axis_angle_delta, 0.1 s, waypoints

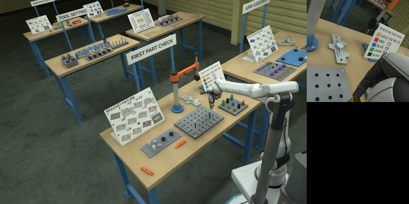R 625 105 155, 2 0 -100, 96 -26 2, 5, tips 21 49 176, 22 86 178, 9 64 90, -14 60 80, -31 60 72. Base. Camera -630 732 1211, 81 -13 -57, -25 -96 -14

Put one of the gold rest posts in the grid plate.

position: -1.0 2.9 0.0; rotation: 0.33 0.34 0.88 1.1; gripper: 0.0; thumb: 0.2 1.8 -0.6; index: 0.3 -1.7 -0.6; middle: 0.0 0.0 0.0; ring: 0.0 0.0 0.0; little: 0.1 -0.1 0.1
